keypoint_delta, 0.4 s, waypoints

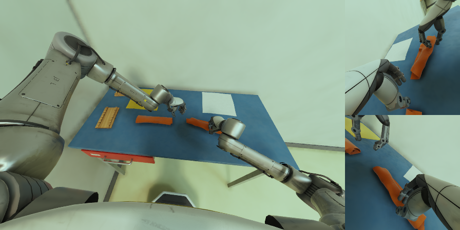R 248 622 396, 0 100 5, 0 -5 100, 15, tips 16 35 134, 25 66 135, 7 66 135, -11 67 131. L 37 581 494, -1 100 -1, -84 -1 -54, 39, tips 14 -23 134, 25 -79 135, 6 -78 136, -12 -79 131. Base. Head 6 50. Camera 796, 0 77 64, 100 0 0

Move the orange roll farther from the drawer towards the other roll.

R500512500501500495501500504t500500500i500500499m500500500r500500500 L500500500t500500500i500500500m500500500r500500500 E500500
